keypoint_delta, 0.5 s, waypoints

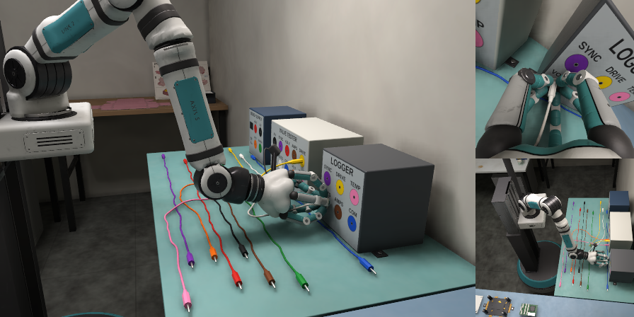R 181 337 777, 93 29 23, 14 30 -94, 20, tips 0 -17 144, 15 -4 143, 10 15 144, -10 17 145, -18 -8 145. Base. Camera 393, 0 29 96, 100 1 0

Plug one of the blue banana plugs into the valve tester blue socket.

R487493497499498508501502493t500495502i507497504m503503502r498501501l498500501 B500500500
